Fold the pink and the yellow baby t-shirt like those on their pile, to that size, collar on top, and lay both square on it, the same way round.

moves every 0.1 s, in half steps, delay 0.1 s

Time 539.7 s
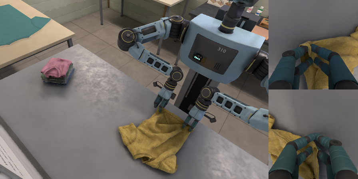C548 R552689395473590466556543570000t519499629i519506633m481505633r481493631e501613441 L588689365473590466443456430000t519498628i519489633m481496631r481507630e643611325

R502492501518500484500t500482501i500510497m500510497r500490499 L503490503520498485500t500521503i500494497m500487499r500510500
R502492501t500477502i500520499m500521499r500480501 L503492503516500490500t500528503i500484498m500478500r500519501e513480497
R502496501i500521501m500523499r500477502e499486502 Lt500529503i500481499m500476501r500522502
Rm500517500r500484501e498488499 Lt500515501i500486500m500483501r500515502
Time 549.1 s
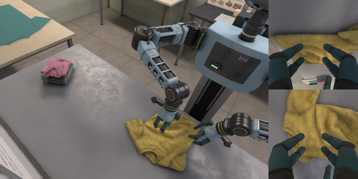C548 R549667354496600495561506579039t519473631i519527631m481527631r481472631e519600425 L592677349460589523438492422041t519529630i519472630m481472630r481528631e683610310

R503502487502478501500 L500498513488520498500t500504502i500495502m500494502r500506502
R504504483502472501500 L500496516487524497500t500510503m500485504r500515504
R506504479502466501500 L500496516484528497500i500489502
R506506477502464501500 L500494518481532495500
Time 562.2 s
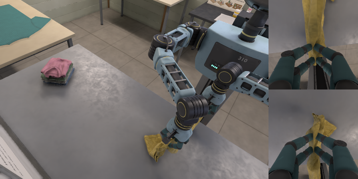C548 R551647326500600500432500573000t518495631i519511631m481509630r481494630e537595401 L595646366499600500432499573000t519507630i519491630m481498630r481513630e651586315

R476442511500522500500 L505444475498522499500
R476446511500524500500 L506446474498524499500
R476448514500524500500 L504448473498524499500
R476452514500524500500 L503454471500524500500
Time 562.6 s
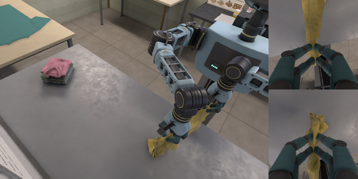C548 R548638327500600500441500581000t518495631i519511631m481509630r481494630e536591402 L596638363499600500441500580000t519507630i519491630m481498630r481513630e655583315

R477458515500526500500 L504458470500526500500
R479462516500526500500 L504464467500526500500
R481466518500528500500 L502466466498528499500
R479468519500530500500 L500468462498530499500
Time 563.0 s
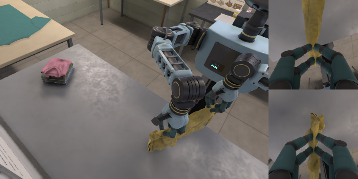C548 R544631329500600500452500588000t518495631i519511631m481509630r481494630e535588404 L596631358499600500452499588000t519507630i519491630m481498630r481513630e659582314

R478468521500532500500 L498470458498532499500
R477470522498534499500 L498470452497534500500
R475472524497536500500 L497472446496536499500
R475472524497538500500 L496474445496538499500
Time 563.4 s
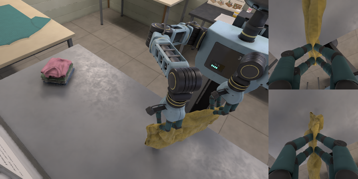C548 R541626332501600499467501595000t518495631i519511631m481509630r481494630e534586407 L596626351500600500467500594000t519507630i519491630m481498630r481513630e661583314

R475474524497538500500 L494474441494538498500
R478476524496540499500 L493476442494540501500t499463468
R480478522496540499500 L491478441493540499500
R481480520496540499500 L490482443494540501500
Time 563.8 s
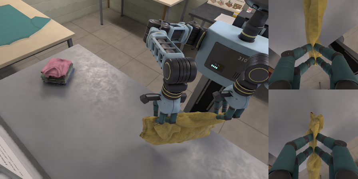C548 R537622335500600497487503599000t518495631i519511631m481509630r481494630e531584411 L595622342500600497487503599000t519507630i519491630m481498630r481513630e663583313

R482482519496538499500 L487484443493538499500r500451450
R483486517494538501500 L487488446494536501500
R487488516494536501500 L485490449494536501500
R490492515496536502500 L481492451494536501500e496496502
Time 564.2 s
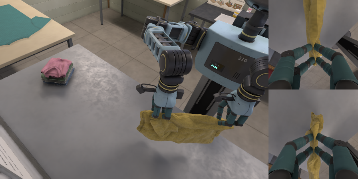C548 R534619337500600495507505600000t518495631i519511631m481509630r481494630e529583414 L593619333499600495507505600000t519507630i519491630m481498630r481513630e664584313

R494494513496534502500 L478492451494536501500
R494494513496534502500 L476494450493536502500
R496494515494536501500 L473494450493536502500
R499494514493536502500 L472496449492536504500
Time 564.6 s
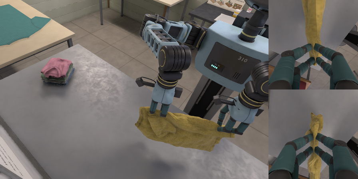C548 R532618339498600492525508596000t517495631i519511631m481509630r481494630e527582417 L590618325498600493525508596000t519507630i519491630m481498630r481513630e663584313

R500496516493538502500 L469496446492536504500
R500496516495536503500 L469496446492536504500
R500498516495536503500 L469496449492536504500
R501498514495534503500e495488519 L471498450492534504500
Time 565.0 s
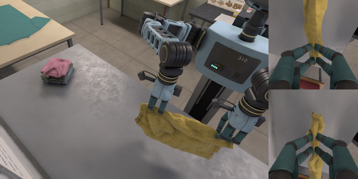C548 R532617341495599490543511590000t517495631i519511631m481509630r481494630e525581420 L585617317495599490543511590000t519507630i519491630m481498630r481513630e661584313

R501498514495532503500 L473498455492532504500
R503498513495528503500 L476498460493526505500
R504498511495522503500 L481498466493522505500
R504500508496518502500 L485500475495518503500
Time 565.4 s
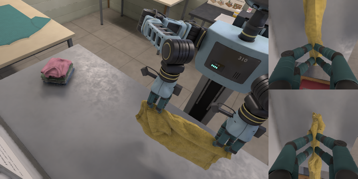C548 R532617343491599488557515581000t517495631i519511631m481509630r481494630e524580423 L581617309491599488556515581000t519507630i519491630m481498630r481513630e659584313

R504500508 L490500484
R502500507499508502500 L495500491499508502500
R502500504 L498500496499504502500
hold
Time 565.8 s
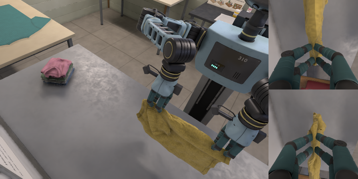C548 R532617344490599487562517577000t517495631i519511631m481509630r481494630e524579424 L579617307489599487561517577000t519507630i519491630m481498630r481513630e658585314

hold
hold
hold
B500499500
B500494500
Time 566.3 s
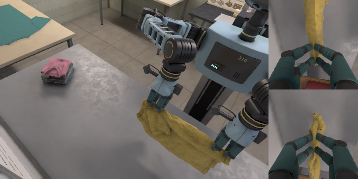C548 R532617344489599487562517577000t517495631i519511631m481509630r481494630e524579424 L579617306489598487562517577000t519507630i519491630m481498630r481513630e658585313

B500485500
B500475500
R495502506498500499500 B500465500
B500456500
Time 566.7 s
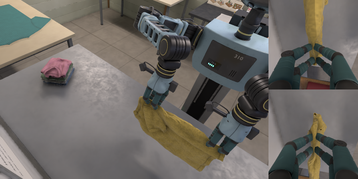C548 R527617348489599488562517577000t517495631i519511631m481509630r481494630e520579428 L574617310489598487562517577000t519507630i519491630m481498630r481513630e654585317

B500448501
B500442501
B499437501
B499434500
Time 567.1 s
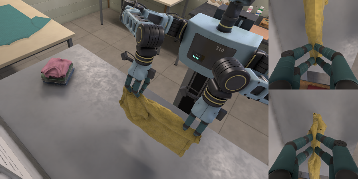C548 R510617361489599487562517577000t517495631i519511631m481509630r481494630e504579440 L557617324489598487562517577000t519507630i519491630m481498630r481513630e639585330

B500432500
B500431500
B500433501
B499436501
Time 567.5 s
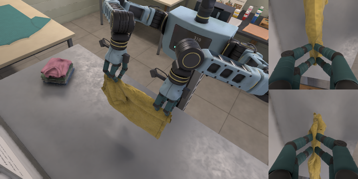C548 R488617379489599487562517577000t517495631i519511631m481509630r481494630e483579458 L535617342489598487561517577000t519507630i519491630m481498630r481513630e617585347

L503500503 B500441500
B500446500
B500454500
B500462500
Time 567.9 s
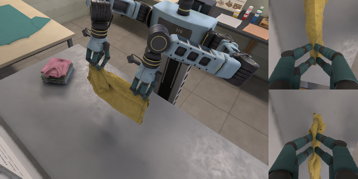C548 R469617394490599487562517577000t517495631i519511631m481509630r481494630e463579473 L516616357489598486561518577000t519507630i519491630m481498630r481513630e598585363

B500471500
B500481500
B500492500
R506500499
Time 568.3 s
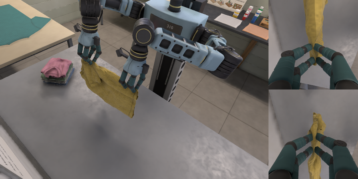C548 R461617401490599487562517577000t517495631i519511631m481509630r481494630e453579481 L508616364489598486561517577000t519507630i519491630m481498630r481513630e588585371

hold
hold
hold
hold
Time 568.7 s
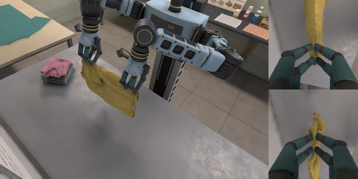C548 R462617401489599487562517577000t517495631i519511631m481509630r481494630e453579482 L509617364489598487561517577000t519507630i519491630m481498630r481513630e588585371

hold
hold
hold
R495502496499500502500 L494500495499500502500
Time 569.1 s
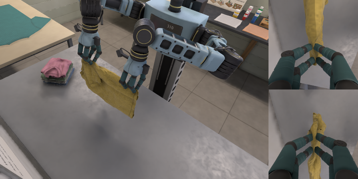C548 R461617401489599487562517577000t517495631i519511631m481509630r481494630e453579482 L508617364489598487561517577000t519507630i519491630m481498630r481513630e588585371

R489502486497500503500 L489502486496500502500
R476502470493500505500 L476502470493500505500
R466502457491502508500 L464504455492502507500
R456502446487502510500 L453504444490502510500
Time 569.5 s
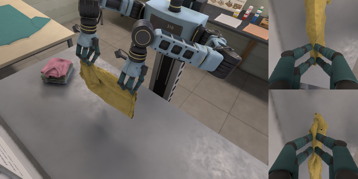C548 R459617398488598486561519577000t517495631i519511631m481509630r481494630e454579481 L506617361488598485561520577000t519507630i519491630m481498630r481513630e586585371

R451504440486502511500 L447504439487502510500
R450504438486500511500 L447504439486500511500
R450504441486500511500 L450504441486500511500
R456506446486500511500 L456506446486500511500
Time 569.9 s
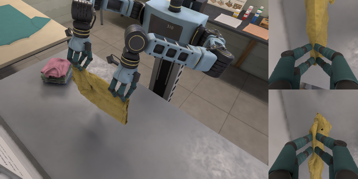C548 R452617389483596479561526575000t517495631i519511630m481509630r481494630e456580476 L498617352483596480560526575000t519507630i519491630m481498630r481513630e581585373

R459508452487500513500 L461508450486500511500
R463512454486500511500 L463512454486500511500
R463516457486500511500 L464514455486500511500
R466518459486500511500 L466518459487500510500
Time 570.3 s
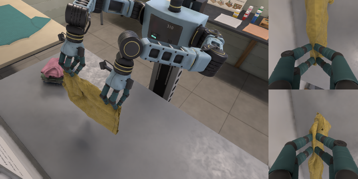C548 R445618381478594473559534573000t517495631i519511630m481509630r481494630e458581471 L492618344478594473559535573000t519507630i519491630m481498630r481513630e577586375

R469520465488500511500 L469520465487502510500
R479522472490500510500 L476522473490502510500
R484524482491500508500 L485524480491500508500
R493524492 L493524492
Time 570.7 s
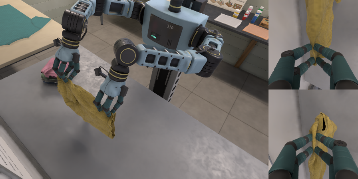C548 R441621375474591468557541571000t517495631i519511630m481509630r481494630e459584469 L487621338474591468557542571000t519507630i519491630m481498630r481513630e574588375

R502524501495500503500 L502526501495500503500
R510526510 L508526512
R515528520496502502500 L516528518
R523530526 L523530526499500502500
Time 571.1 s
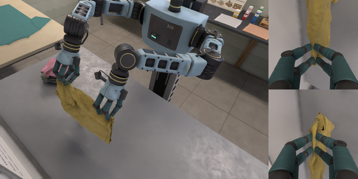C548 R441625375472590465556544570000t517495631i519511630m481509630r481494630e458585470 L487625338472590465556544570000t519506630i519491630m481498630r481513630e575589374

R526532531 L527532530
R529534534 L529536534499500502500
R529538537 L529538537
R531542538500500500500 L533542539
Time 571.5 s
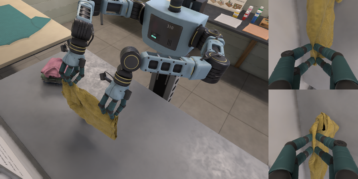C548 R444630379471589465556546569000t517495631i519511630m481509630r481494630e454586474 L490630342472589465556545569000t519506630i519491630m481498630r481513630e580591372

R534548541 L534546541
R537552546499500502500 L537552546500500500500
R542558550 L542558550499500502500
R544562554e481508539 L546562555
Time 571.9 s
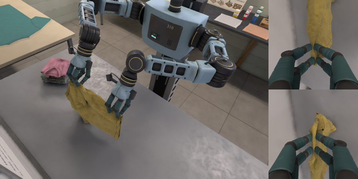C548 R449637385471589464556546569000t517495631i519511630m481509630r481494630e451588480 L495637348471589464556546569000t519506630i519491630m481498630r481513630e586594370

R547564556 L547564556
R547564556500500500500 L547564556
R546564555 L546564555500500500500
R544562554499500502500 L542560552
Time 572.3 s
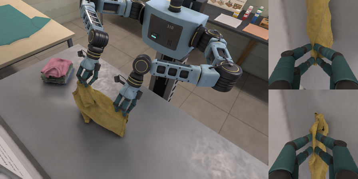C548 R456646393470588464556547568000t517495631i519511630m481509630r481494630e448590485 L502646356470588463555547569000t519506630i519491630m481498630r481513630e593597368

R542558550 L541558551499502502500
R541556548497500500500 L541556548
R539554547497500500500 L539554547499500502500
R537554546497500500500 L537554546499500502500
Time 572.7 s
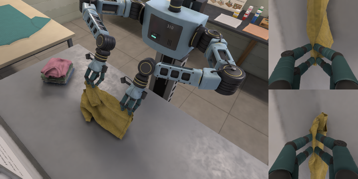C548 R462655401469588463555548568000t517495631i519511630m481509630r481494630e446592489 L508655363470588463555548568000t519506630i519491630m481498630r481513630e598601367

R539552544 L537554546499500502500
R537552543499500502500 L536552545499500502500
R537550543499500502500 L537552543499500502500
R537550543 L536550545
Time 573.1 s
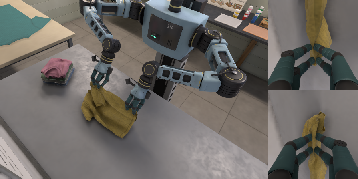C548 R467663407469587462555549567000t517495631i519511630m481509630r481494630e445596491 L513663370469587462555549568000t519506630i519491630m481498630r481513630e602604367

R536550545e497518507 L536550545
R536550545e497516503 L537550546e510516500
R537550546 L537550546
R539550547 L537550546
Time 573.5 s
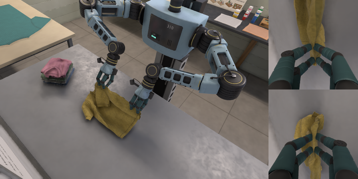C548 R472670414469587461555550567000t517495631i519511630m481509630r481494630e445599493 L518670377469587462554550568000t519506630i519491630m481498630r481513630e604607367

R539550547 L539550547
R537550546 L537548546
R537548543 L539548544
R534544541 L534542541
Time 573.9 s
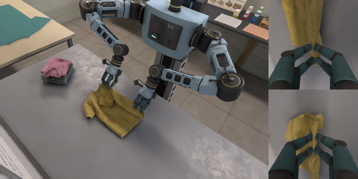C548 R478677421469587461555550567000t517495631i519511630m481509630r481494630e444603493 L524677383468587462554550568000t519506630i519491630m481498630r481513630e605610367

R531538538 L534538538
R529532534e502516494 L529532534
R528528533 L528530533
R524526530 L524526530
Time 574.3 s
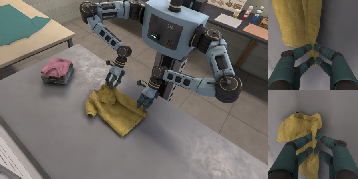C548 R482683426469587462555550567000t517495631i519511630m481509630r481494630e445607492 L528683389469587462554550568000t519506630i519491630m481498630r481513630e606614368

R524524530501500498500 L524524530501500498500
R524522527 L523522529
R523520526503500497500 L520520526503500497500
R520518524 L520518524
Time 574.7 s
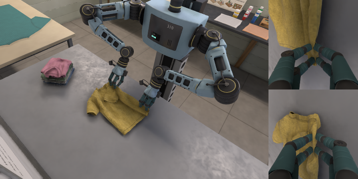C548 R486686431469587462555549568000t517495631i519511630m481509630r481494630e445609492 L532686393469587462555549568000t519506630i519491630m481498630r481513630e606617368

R516516521504500498500 L518516519503500497500
R513512516 L513512516
R510510510 L508510512
L507506508
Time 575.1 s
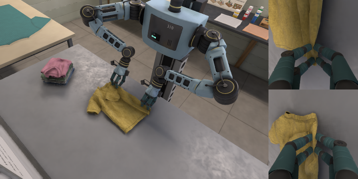C548 R488689434470588463555547569000t517495631i519511630m481509630r481494630e445611492 L534688396470588463555547569000t519506630i519491630m481498630r481513630e606618369

hold
hold
hold
hold
R502500504505500494500t502534471i500453454m500455455r500544454 L500500503507500495500t499467473i500546453m500542451r500454456
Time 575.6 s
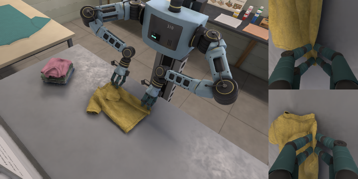C548 R488689434470588464555547569000t517495631i519511630m481509630r481494630e445611491 L535689397470588463555547569000t519506630i519491630m481498630r481513630e606619369

R503498505512500489500t502516487i500469479m500472480r500527479 L500500503513502490500t499484489i500529479m500524479r500470481
R503498505515500484500t501492498i500499497m500502498r500496498 L500498503517502485500t499507499i500499498m500492498r500498498
R503498505518500484500t501483501i500513501m500514501r500484501 L502498501518502484500t499516501i500486501m500479501r500510501
R503498503513500487500t501482502i500516502m500517502r500481502 L502498501514500489500t499517502i500482501m500477501r500513502
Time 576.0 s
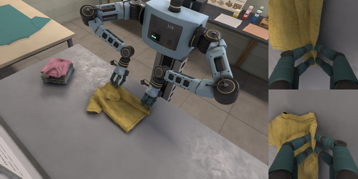C548 R489689435475592469558540571002t518491629i519509628m481509629r481492629e445610492 L535689397475592469558540571002t519510629i519492629m481494629r481511629e606618369

Rr500484502 Lt500513502i500484502r500513502
Rt500496500i500506501m500506501r500493501 Lt500504501i500493501m500493501r500506501
Rm500501500r500499500 Li500499500m500499500r500501500
Lt500498500i500501500m500502500
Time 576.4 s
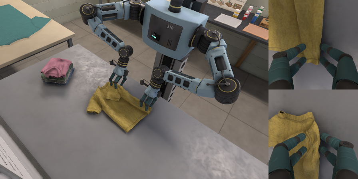C548 R489689435479594473559534573032t518476631i519524631m481524631r481476631e445609493 L535689397478594474559534573032t518524631i519476631m481475631r481524631e606617368

Rt500501500 Lt500499500
Ri500499500r500501500
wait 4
R499504502
hold
hold
hold
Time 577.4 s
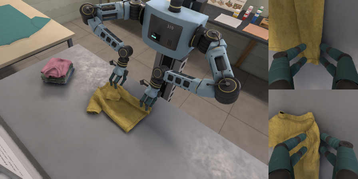C548 R489689435479594473559534573030t518477631i519523631m481524631r481477631e445609493 L535689397478594474559534573031t518523631i519477631m481477631r481523631e606616368

hold
R505500504501500498500 L503500505501500498500
R508498509504500498500e500492497 L507498508503500497500
R513494513507500495500e500488497 L513496513507500495500
R515492517511500493500 L515494517509500492500
R515490517513500490500 L515492517510500490500
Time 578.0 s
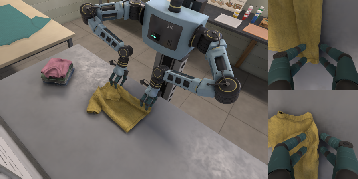C548 R489688436480594474560533573030t518477631i519523631m481524631r481477631e445608493 L536688398479595475560532573031t518523631i519477631m481477631r481523631e606616368

R513486513513500490500 L511488514512500489500
R508480509513500490500 L508482509512500489500
R505474504513500490500 L505474504512500489500
R503464503513500490500 L502464501513500490500
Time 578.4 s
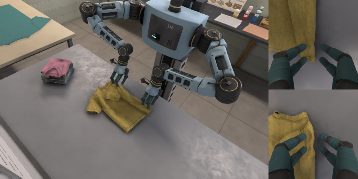C548 R491686438484597481561525575030t518477631i519523631m481524631r481477631e444607493 L538687400484597481561525575031t518523631i519477631m481477631r481523631e606615368

R502456501513500490500 L502456501513500490500
R500452500512500489500 L500452500513500490500
R500452500510500490500 L502452501510500490500
R500460500509500492500 L500458500509500492500
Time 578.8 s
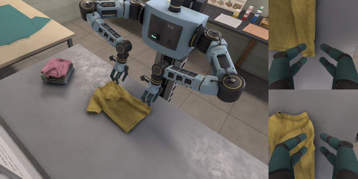C548 R492680438489599487562517577030t518477631i519523631m481524631r481477631e444603495 L538680401489599487562517577031t518523631i519477631m481477631r481523631e607612368

R502468501508500493500 L500468500
L500480500505500497500
R502490501
L500498503501500498500
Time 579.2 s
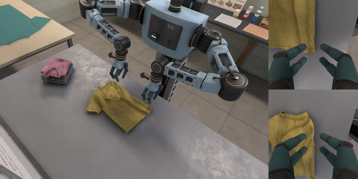C548 R492675438493599492563511577030t518477631i519523631m481524631r481477631e444601496 L538675401493599491563511577031t518523631i519477631m481477631r481523631e607609367

hold
hold
L502502501
R500502500 Lt500497500i500503500m500503500r500497500
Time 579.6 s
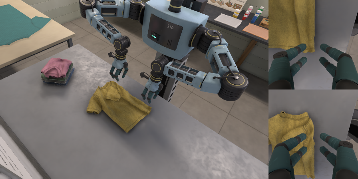C548 R492674438494599492563510577030t518477631i519523631m481524631r481477631e444601496 L538674401493599492563510577031t518523631i519477631m481477631r481523631e607609367

R495502493500498500500t500508497i500487496m500487496r500513496 L497500495t500489496i500516495m500515495r500484495
R490500484500494500500t500502500i500498500m500497500r500502500 L490500487t500497500i500503500m500503500r500497500
R478498467503490500500t500511497i500483494m500483494r500517494e503492487 L479498475501500498500t500486495i500520492m500520492r500480492
R468496451503484500500t500498502i500504502m500504502r500496502e505488478 L468498464t500504502i500495502m500495502r500505502e483490499
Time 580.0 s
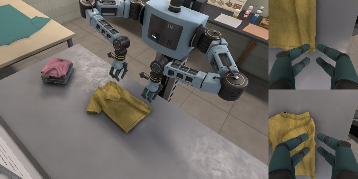C548 R491674437494600492562510578020t518481630i519517630m481517630r481483630e444601496 L537674400494599492563510577016t518517630i519485629m481485629r481515629e607609367

R458496435503480500500 L457498452503500497500e478488498
R451494421503476500500t500494502i500509503r500491503 L449496443r500511504
R446496415503474500500 L445496437504500498500
R444496413504474498500 L442496435
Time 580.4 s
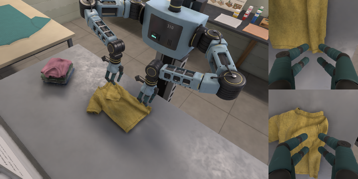C548 R484673427495600494553508584024t518480631i519519631m481520631r481480631e445599492 L531674392495600493563508577022t518520631i519482631m481481630r481518631e604608367

R446496415503474500500 L445496437504498498500
R449496420503476500500 L447498442
R454500427503478500500 L453500447503500497500
R459502430503478500500 L456502449501500498500
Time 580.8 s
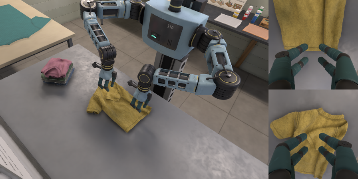C548 R476673414497600496541505591026t518479631i519521631m481521631r481479631e447600485 L522673383497600496563505578023t518520631i519481631m481480631r481520631e598607367

R460508432501480498500 L457506452501500498500
R460512432501480498500 L457510452501500498500
R460516432501480498500 L458514453501500498500
R462518433501480498500 L458516453503500500500
